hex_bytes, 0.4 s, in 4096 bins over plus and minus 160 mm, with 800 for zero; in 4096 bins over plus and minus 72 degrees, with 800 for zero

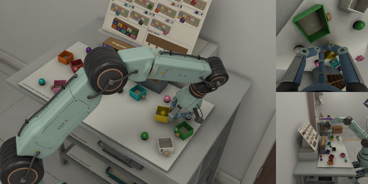R 156 890 793, -38 92 10, -89 -40 23, 5, tips 0 -4 145, 12 6 146, -13 6 146. Base. Camera 1732, 2 70 72, 100 -3 0

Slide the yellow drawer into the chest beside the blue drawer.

77DA786487F2770931FFF800800800800800800800800800800800800
